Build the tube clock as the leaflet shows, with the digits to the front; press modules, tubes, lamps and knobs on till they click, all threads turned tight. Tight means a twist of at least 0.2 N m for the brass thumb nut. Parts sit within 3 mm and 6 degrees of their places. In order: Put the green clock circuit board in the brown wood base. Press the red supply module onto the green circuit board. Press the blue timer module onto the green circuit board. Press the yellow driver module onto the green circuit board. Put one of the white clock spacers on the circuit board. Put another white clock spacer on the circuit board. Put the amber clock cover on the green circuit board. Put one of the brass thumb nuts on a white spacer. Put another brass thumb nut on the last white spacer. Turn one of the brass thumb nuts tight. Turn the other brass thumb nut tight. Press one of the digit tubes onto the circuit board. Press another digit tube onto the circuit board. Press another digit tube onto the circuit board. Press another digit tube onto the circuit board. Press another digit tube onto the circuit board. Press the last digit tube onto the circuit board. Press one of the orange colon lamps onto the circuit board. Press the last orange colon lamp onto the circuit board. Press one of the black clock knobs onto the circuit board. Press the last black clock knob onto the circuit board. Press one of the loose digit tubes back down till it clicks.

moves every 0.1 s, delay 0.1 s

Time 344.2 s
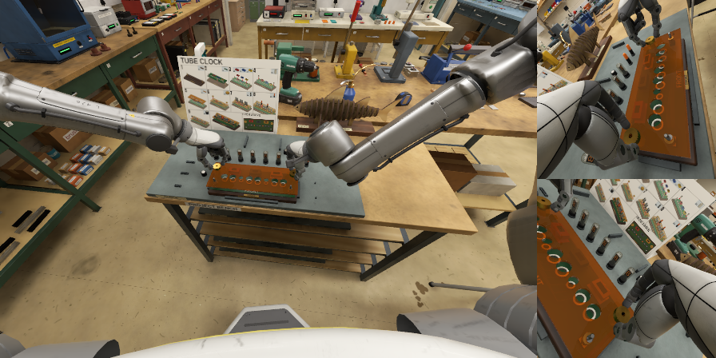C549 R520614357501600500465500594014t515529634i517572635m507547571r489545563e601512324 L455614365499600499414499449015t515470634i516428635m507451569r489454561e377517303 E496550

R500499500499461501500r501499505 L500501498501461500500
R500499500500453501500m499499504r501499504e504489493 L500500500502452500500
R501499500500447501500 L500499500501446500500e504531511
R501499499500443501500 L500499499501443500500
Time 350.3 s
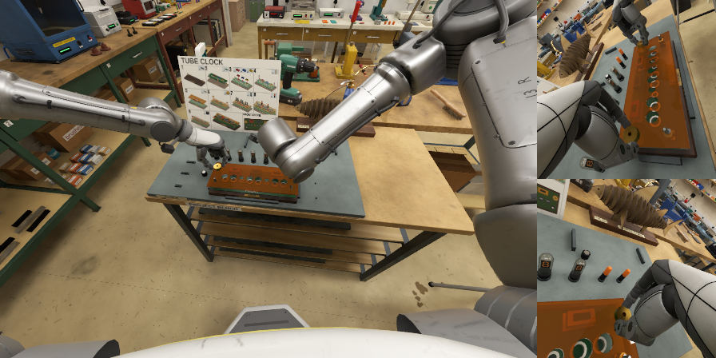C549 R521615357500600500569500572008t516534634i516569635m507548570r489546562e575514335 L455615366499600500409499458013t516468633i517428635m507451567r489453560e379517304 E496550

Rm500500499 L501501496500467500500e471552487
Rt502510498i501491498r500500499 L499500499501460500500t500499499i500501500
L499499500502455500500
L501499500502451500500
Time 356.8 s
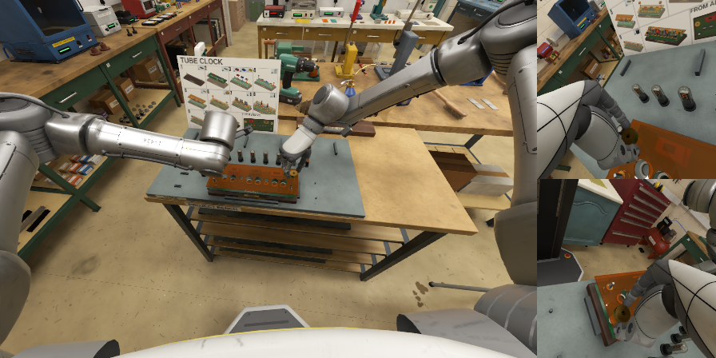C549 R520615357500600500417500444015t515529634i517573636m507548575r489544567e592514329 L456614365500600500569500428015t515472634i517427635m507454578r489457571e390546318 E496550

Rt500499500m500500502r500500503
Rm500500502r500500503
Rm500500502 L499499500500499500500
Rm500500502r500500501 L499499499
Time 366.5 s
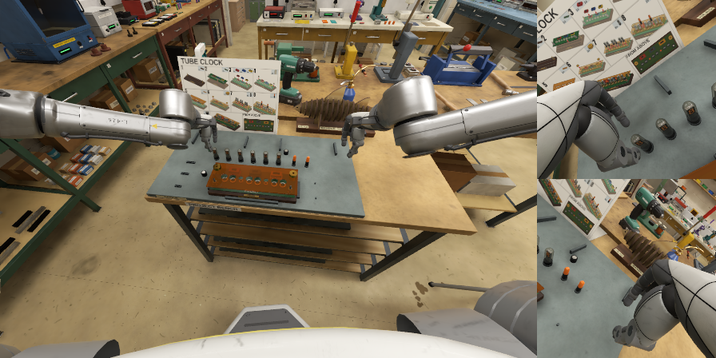C549 R560594364500600500493500600019t515526634i516576635m507547580r489543571e631506294 L447613391500600500489500401021t514475634i517424635m507453580r489456571e380532310 E496550

Rt501504500i500496500 L500512499
Rt500499500i500501500 L500512498
Rt500505499i501494499m499500499r500500499 L499511499
Rt500500501i500499500m499500500r501500500 L499509499
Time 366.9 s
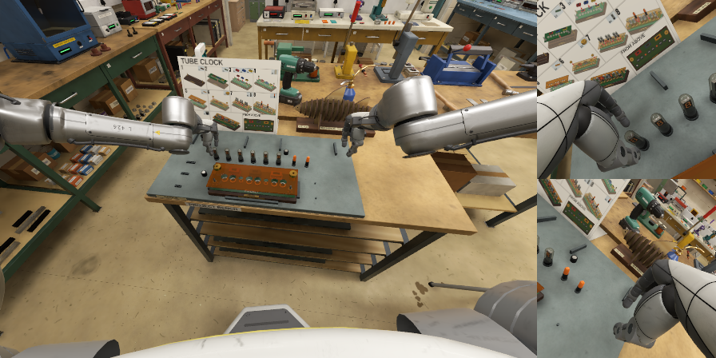C549 R560594364500600500493500600015t515529634i517573635m507547580r489543571e631506294 L447617391500600500488500401021t514475634i517424635m507453580r489456571e380535310 E496550

Rt500501500 L499506499
Rt501509498i501491498m500500499r500500498 L500502499
Rt500501500i499500500m500500501r499500500
Rt500503500i500498500m500500501
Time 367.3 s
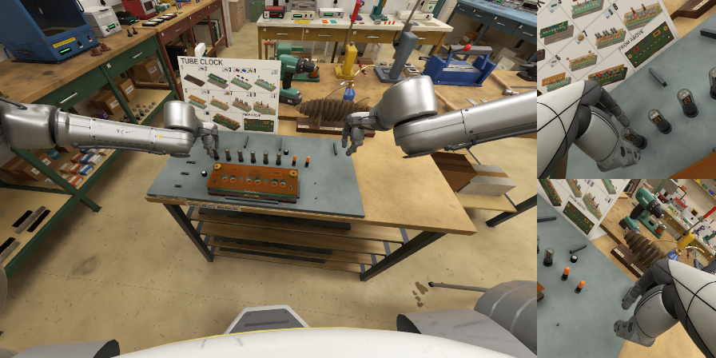C549 R560594364500600500493500600005t516535633i517566634m506547579r490543570e631506294 L447620391500600500488500401021t514475634i517424635m507453580r489456571e380538311 E496550

Rt499496501i499504501r500500501
Lt500498500
Lt501495500i500504500
hold
Lt501496500i500504500
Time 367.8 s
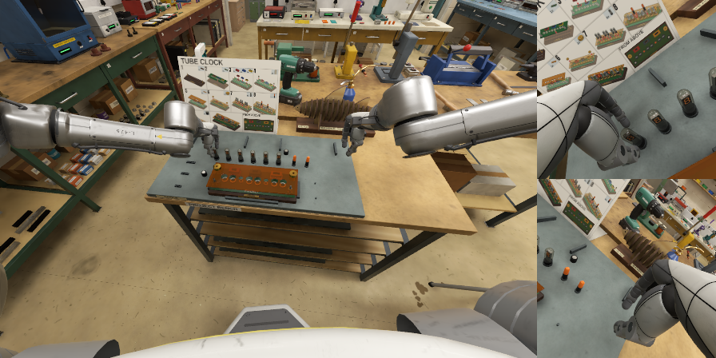C549 R560594364500600500493500600010t515532634i517570635m507547580r489543571e631506294 L447620391500600500488500401017t515472634i517426635m507453580r489456571e380538311 E496550

Lt501496500i500504500
Li499504500
Lt501497500i500504500
Lt501497500i500505500
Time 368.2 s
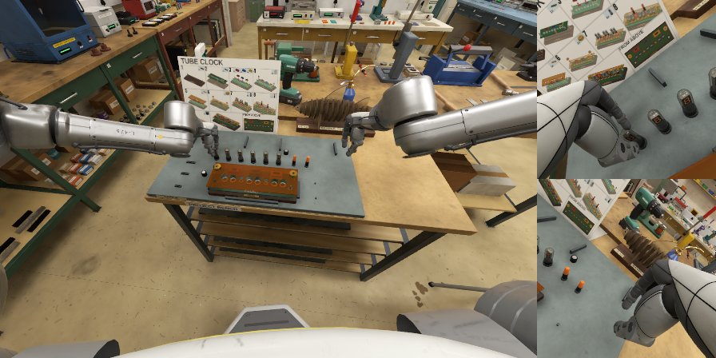C549 R560594364500600500493500600010t515532634i517570635m507547580r489543571e631506294 L447620391500600500488500401010t516468634i516430635m507453580r489456571e380538311 E496550

Lt500496500i500505500
Li500505500
Lt500494498i501506498
Lt502481493i504519492m500500498r500500498
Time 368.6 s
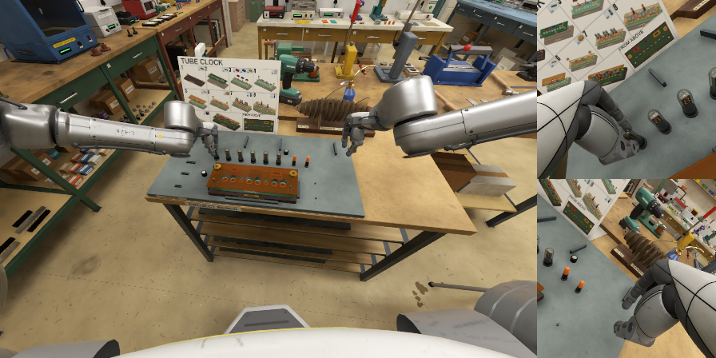C549 R560594364500600500493500600010t515532634i517570635m507547580r489543571e631506294 L447620391500600500488500401006t516466635i517434636m507453580r489456571e380538311 E496550

Lt504468486i506530485m500500496r500500497
Lt504466484i506533483r500500497
L500498498t504466485m500500497r500500497
L500492498t503467485m500500497r500500497
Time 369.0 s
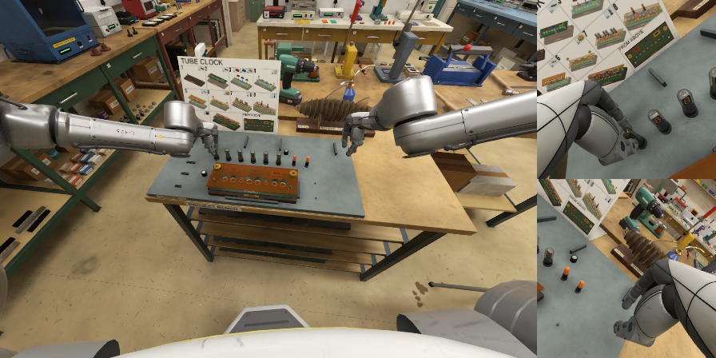C549 R560594364500600500493500600010t515532634i517570635m507547580r489543571e631506294 L447620391500600500488500401003t516464633i517435635m507453576r489456568e380538311 E496550

L501484496t503467485m500500497r500500497
L505474486t504467485m500500497r500499497e498482496
L510467475t503467485m500500497r500499497e494477492
R500499498 L514465465501500500500t503467485m500500497r500499497e494478491
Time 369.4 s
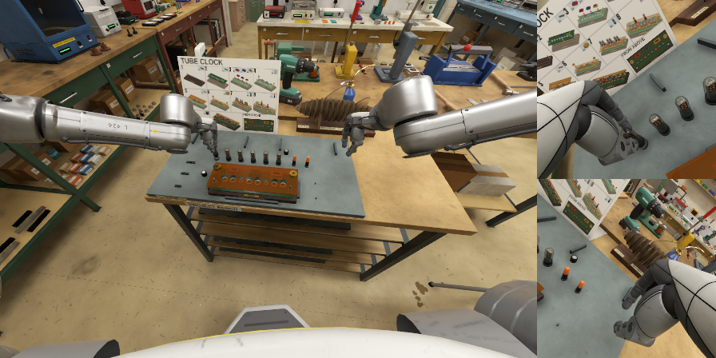C549 R560594364500600500493500600010t515532634i517570635m507547580r489543571e631506294 L449612387500600500488500401003t516464634i517436635m507453572r489456564e379534309 E496550

L517468458t503467485m500500497e493480490
L519473454t503467485m500499497r500499498e496483492
L520479452t503467485e499486495
L519492455t503467485r499498499
